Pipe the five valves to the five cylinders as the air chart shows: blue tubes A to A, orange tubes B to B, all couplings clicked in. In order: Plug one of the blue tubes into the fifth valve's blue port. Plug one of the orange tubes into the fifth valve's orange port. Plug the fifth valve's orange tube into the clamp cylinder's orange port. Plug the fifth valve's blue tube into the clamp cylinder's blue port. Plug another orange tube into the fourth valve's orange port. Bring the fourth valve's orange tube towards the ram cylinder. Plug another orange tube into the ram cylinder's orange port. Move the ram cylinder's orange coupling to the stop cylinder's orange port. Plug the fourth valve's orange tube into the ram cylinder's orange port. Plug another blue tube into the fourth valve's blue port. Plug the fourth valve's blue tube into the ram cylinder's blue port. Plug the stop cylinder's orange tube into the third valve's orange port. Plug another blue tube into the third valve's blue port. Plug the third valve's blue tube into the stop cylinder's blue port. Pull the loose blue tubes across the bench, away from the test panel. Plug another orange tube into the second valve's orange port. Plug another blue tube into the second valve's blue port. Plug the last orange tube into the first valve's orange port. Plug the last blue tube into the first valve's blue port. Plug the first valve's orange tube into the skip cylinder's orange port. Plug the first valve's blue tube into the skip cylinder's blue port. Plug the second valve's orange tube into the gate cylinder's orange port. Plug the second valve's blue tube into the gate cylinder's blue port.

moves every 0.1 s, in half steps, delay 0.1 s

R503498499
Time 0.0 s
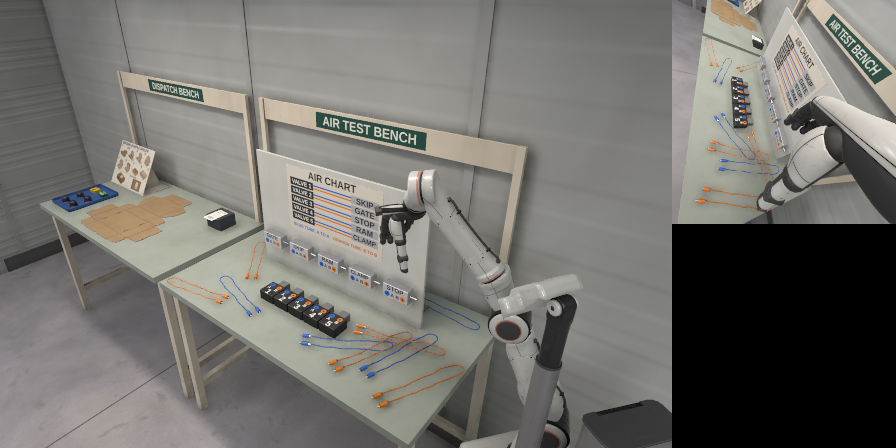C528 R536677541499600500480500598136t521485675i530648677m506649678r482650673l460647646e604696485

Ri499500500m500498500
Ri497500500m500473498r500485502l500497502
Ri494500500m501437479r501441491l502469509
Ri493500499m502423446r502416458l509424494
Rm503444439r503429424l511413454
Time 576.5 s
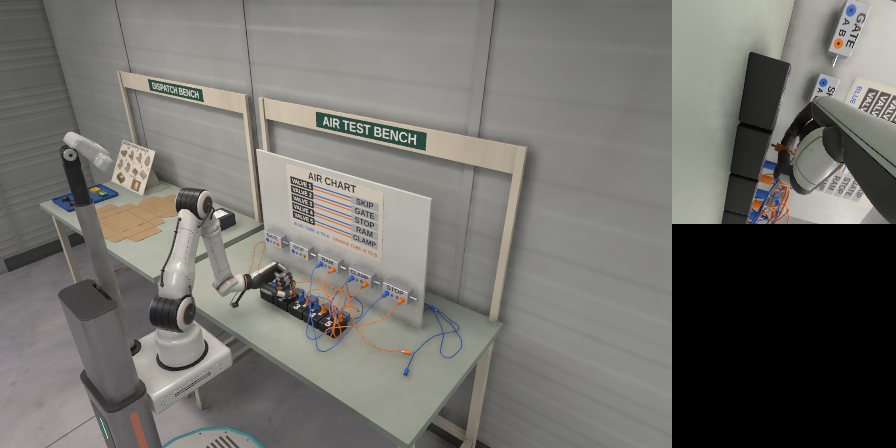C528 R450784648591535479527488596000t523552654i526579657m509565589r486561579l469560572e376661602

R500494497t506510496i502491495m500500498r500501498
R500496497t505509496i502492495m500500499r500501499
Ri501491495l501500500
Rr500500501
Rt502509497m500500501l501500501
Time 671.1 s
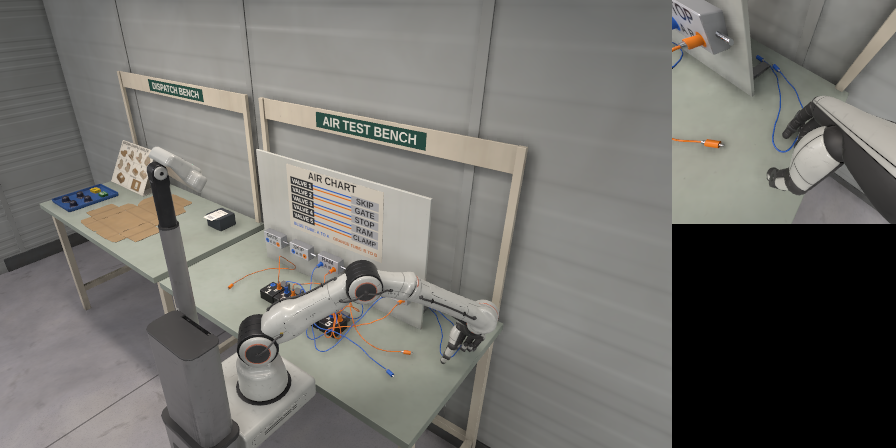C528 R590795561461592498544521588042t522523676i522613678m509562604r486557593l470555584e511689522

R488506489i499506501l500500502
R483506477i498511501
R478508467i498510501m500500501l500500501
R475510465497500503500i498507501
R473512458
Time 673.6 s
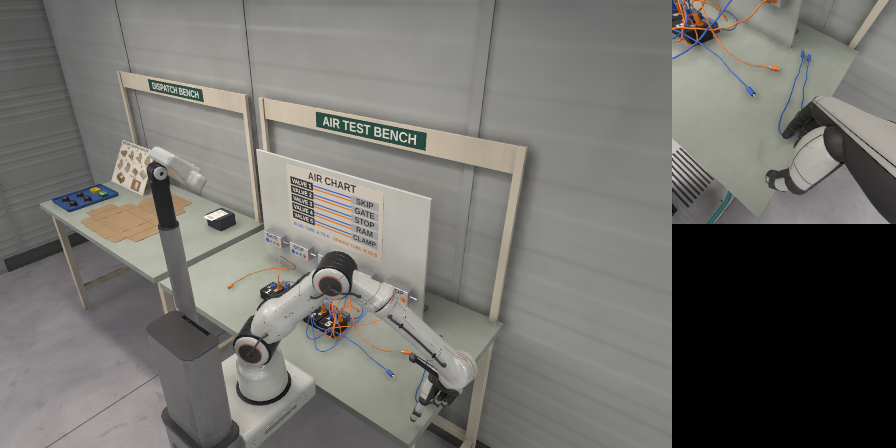C528 R553794500459591493543526586046t521520677i521613678m508562606r486557594l470556584e492667498

R456496453
R455496452
R456496450
R468496466
R485496487
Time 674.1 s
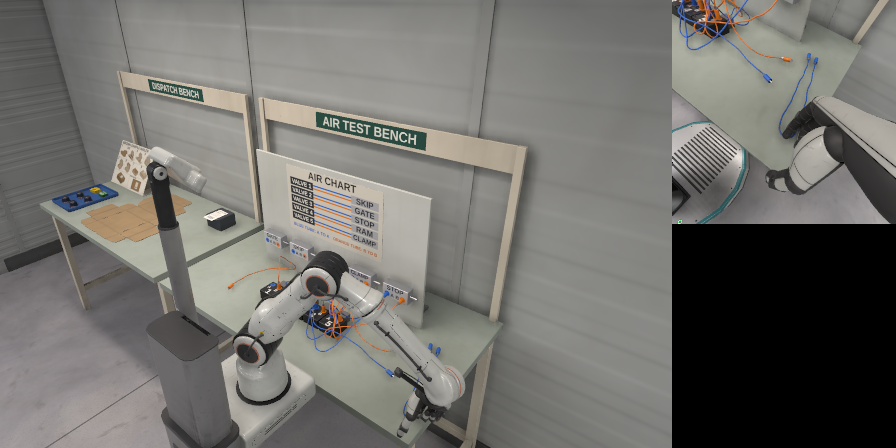C528 R542793487459591493543526586046t521520677i521613678m508562606r486557594l470556584e485663492

R499486501
R506470511
R508454512
R503448508
R502458504
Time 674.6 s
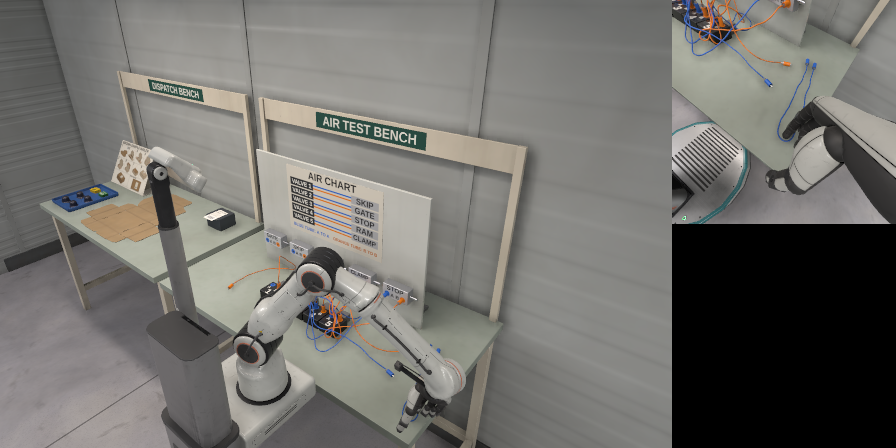C528 R542787488459591492543527586046t521520677i521613678m508562606r486557594l470556584e482661493

R500480503
hold
hold
hold
hold
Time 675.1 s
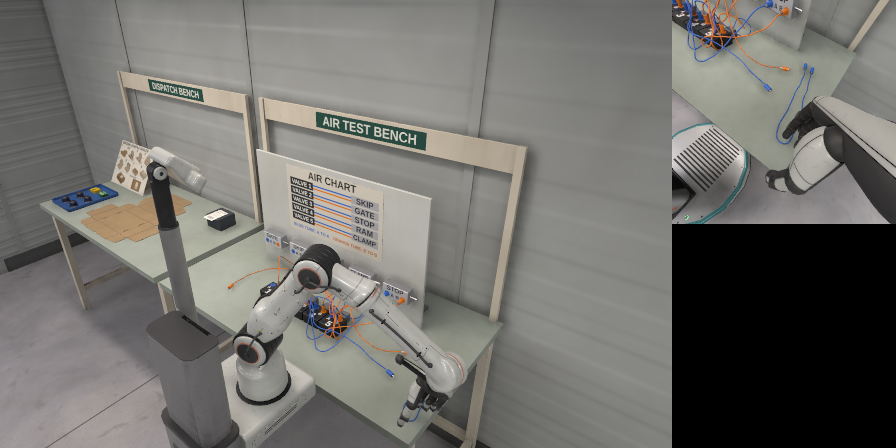C528 R542782488458591492543527586046t521520677i521613678m508562606r486557594l470556584e480659495

hold
R499500501
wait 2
R499498501
B497503501
B490510501
R496498502 B480520500
B470529500
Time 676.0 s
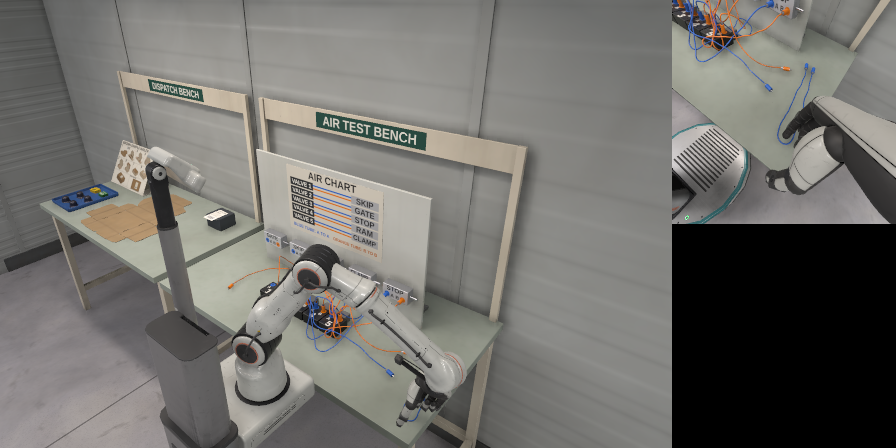C528 R541782488458590492542527586046t521520677i521613678m508562606r486557594l470556584e478659495

B462536500
B459540500
B456542500
B458540500
B461537500
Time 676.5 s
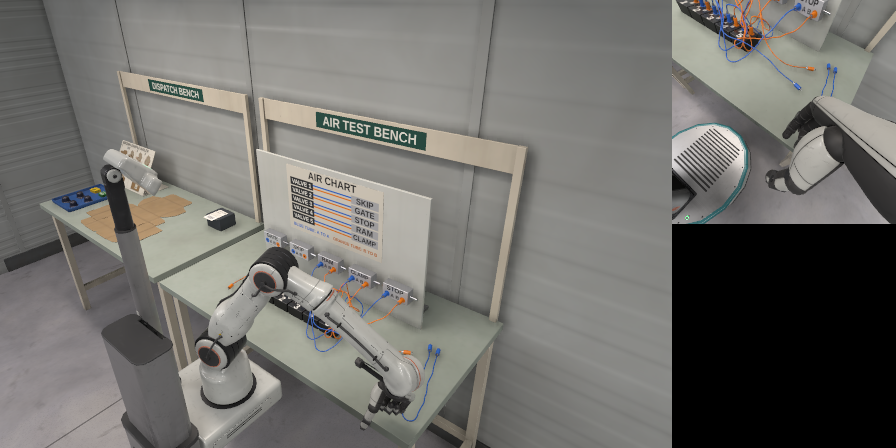C528 R512782486458590492542527586046t521520677i521613678m508562606r486557594l470556584e450659492

B467532500
B475525500
B485515500
hold
hold
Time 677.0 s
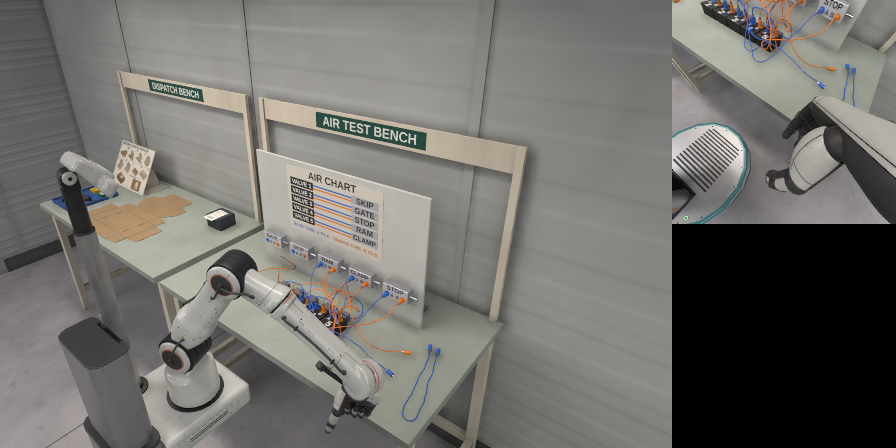C528 R490782484459591492543527586046t521520677i521613678m508562606r486557594l470556584e428659490

R507494504500502500500t500500499i500499498 B500500500
R512486511501504499500t500504494i500494488
R528480525503510497500t501510486i502489479
R549480541503518497500t501510482i502490482
R567482554504524496500t500503491i502491490
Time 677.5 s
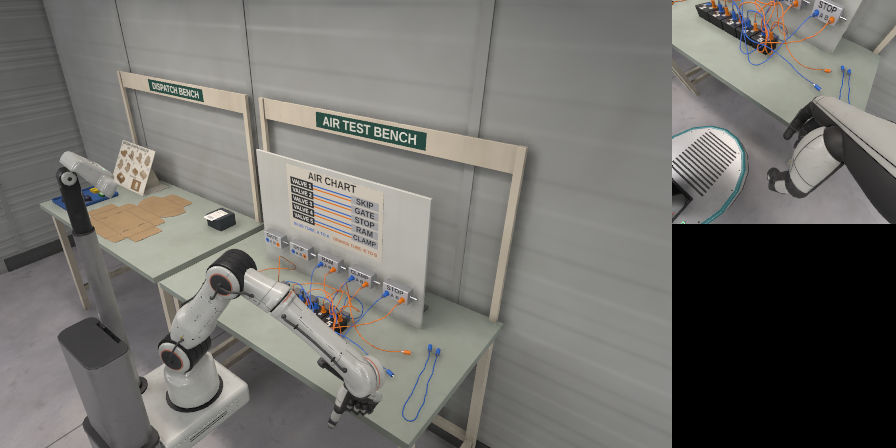C528 R492780486459591494545526586040t522523674i521607671m508562606r486557594l470556584e428659491

R577486561505526494500t501503491i502491498
R583488566507528493500t502507495i501494500
R583490566505526491500t502511495i501495500
R582492565505526491500t500501501i500499500
R582494565505526491500t499500500i501494498m500500498r500500499l500500499
